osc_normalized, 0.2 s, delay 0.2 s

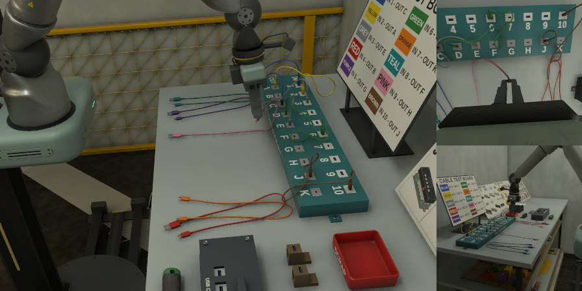R 560 -124 132, 11 -9 -99, 2 -100 9, 10. Camera 432 -1041 656, 3 83 -55, 100 -7 -5

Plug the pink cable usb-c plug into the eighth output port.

[0.169, -0.105, -0.123, -0.020, -0.147, 0.011, 1.00]
